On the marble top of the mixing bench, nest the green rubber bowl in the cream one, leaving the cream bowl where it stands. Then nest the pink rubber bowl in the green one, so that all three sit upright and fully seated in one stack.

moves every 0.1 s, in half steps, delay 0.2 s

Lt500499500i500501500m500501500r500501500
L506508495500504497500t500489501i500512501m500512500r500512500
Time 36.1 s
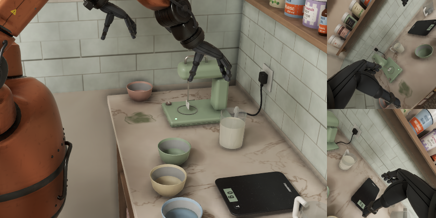C528 R533621534500600500598500521081t513490603i518589604m503590605r489590602e452532497 L465617603499600500402499478081t513510603i518411604m503411605r489410602e390515585

L517524490502508496500i500514501
L532544479502514493500t500486501i500513501m500512500r500512500
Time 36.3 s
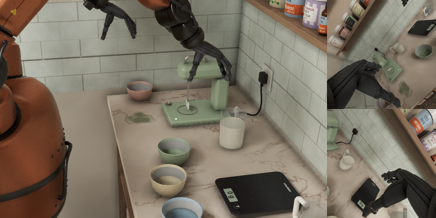C528 R533621534500600500598500521081t513490603i518589604m503590605r489590602e452532497 L466617603500600500402500480081t513508604i518415605m503413605r489413602e391516585

L546562468502520489500t500488500i500511500m500512500r500512500
L549576459500526487500t500488500i500511500m500512500r500512500
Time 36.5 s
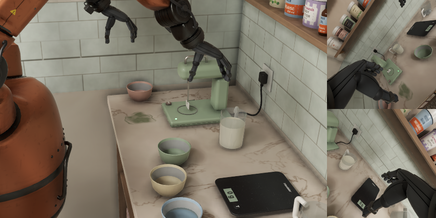C528 R533621534500600500598500521081t513490603i518589604m503590605r489590602e452532497 L469622601503600501401503485063t513499605i518425606m503422605r489422602e396518588

L549582451501530484500t500488500i500510500m500512500r500512500
L545584447500530483500t500489500i500511500m500512500r500512500
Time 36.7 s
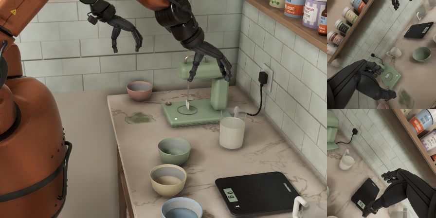C528 R533621534500600500598500521081t513490603i518589604m503590605r489590602e452532497 L475630597507600501400507494049t513492605i518431606m503430605r489429602e404523593

L541586444498532484500t500491500i500506500m500505500r500505500e583578541
L539584441498532484500t500497500i500505500m500505500r500505500
